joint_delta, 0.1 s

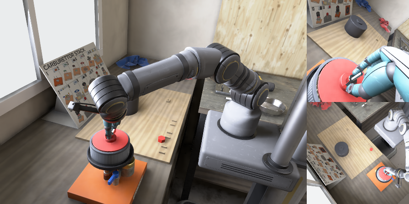R joints -56 51 -9 51 -24 100 137, 441 316 1029, 14 1 -99, 8 -100 0, 9, tips 10 24 104, 13 55 105, 5 37 60. Torso joints 585. Base. Camera 209 779 1430, 21 -84 -49, -95 -29 9

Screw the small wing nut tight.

R484427506621454398431491t503507499i500493499m500500498 B500500500
